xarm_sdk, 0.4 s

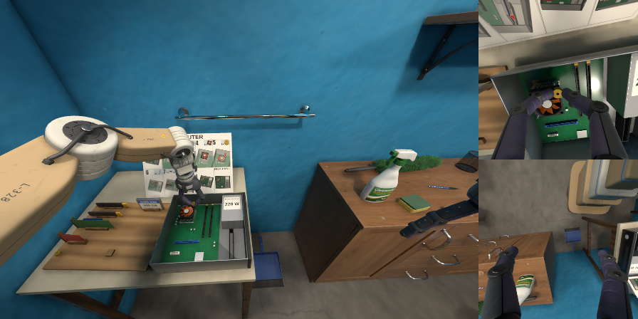R 300 -365 1109, 0 0 -100, 0 100 0, 126, tips 0 -74 146, 0 74 147. L 500 245 858, 0 0 -100, 3 -100 0, 11, tips 0 13 146, 0 -14 146. Base. Camera 108 9 1399, 79 9 -61, 11 -99 0
right.set_servo_cartesian([299.7, -364.6, 1108.7, -180.0, -0.2, 180.0])
right.set_gripper_position(850)
right.move_thumb(0.0, -74.4, 146.1)
right.move_index(0.0, 73.7, 146.7)
left.set_servo_cartesian([499.6, 244.7, 858.2, 180.0, -0.2, 1.5])
left.set_gripper_position(71)
left.move_thumb(0.0, 13.0, 146.4)
left.move_index(0.0, -14.2, 146.3)
base.move(0.0, 0.0, 0.0)

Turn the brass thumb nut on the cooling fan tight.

right.set_servo_cartesian([299.6, -364.8, 1108.7, -179.9, -0.1, 180.0])
right.move_index(0.0, 73.6, 146.8)
left.set_servo_cartesian([499.0, 244.9, 858.8, 180.1, -0.1, -44.9])
left.set_gripper_position(0)
left.move_thumb(0.0, 2.4, 142.1)
left.move_index(0.0, -1.3, 140.9)
